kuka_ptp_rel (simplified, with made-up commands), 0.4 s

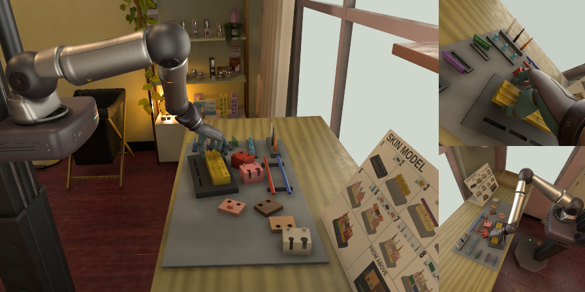R joints 7 79 51 107 44 -56 -67, 479 262 54, -1 0 -100, 98 20 -1, 47, tips 15 15 124, 23 77 125, 7 77 125, -10 43 56, -22 42 51. Torso joints 858. Base. Camera 516 -834 615, -1 90 -43, 100 -1 -4

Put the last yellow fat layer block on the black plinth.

PTP_REL {A1 0.18, A2 -0.75, A3 0.32, A4 0.60, A5 0.55, A6 -0.10, A7 -0.10}
GRIP(54.2)
SET_thumb({thumb_x -0.6, thumb_y -35.8, thumb_z 8.0})
SET_index({index_x 2.2, index_y 20.9, index_z 3.0})
SET_middle({middle_x 0.7, middle_y 19.5, middle_z 4.1})
